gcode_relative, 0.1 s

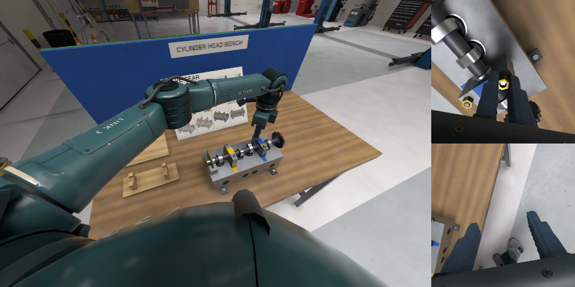R 376 -418 389, 28 -15 -95, -51 -86 -1, 58. L 537 -78 162, -1 0 -100, 96 -29 -1, 12. Base. Head 10 49. Camera 106 14 565, 65 12 -75, 18 -98 0

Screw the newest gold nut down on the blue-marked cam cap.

T2 G91 G1 X0.0 Y0.0 Z0.0 A0.0 B-0.1 C-6.5 S0.0
